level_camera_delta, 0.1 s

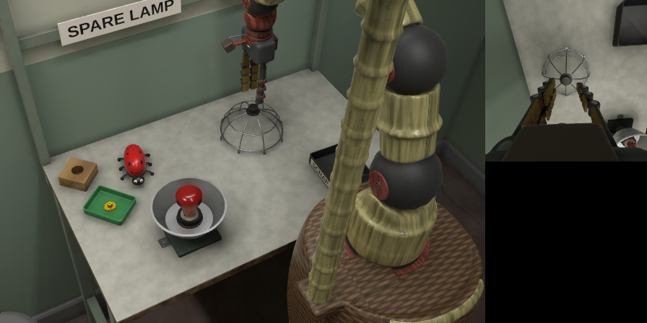R 75 1087 1255, 0 100 0, 43 0 -90, 47. Camera 1241, 3 74 68, 100 -4 0

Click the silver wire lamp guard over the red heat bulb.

R499504500
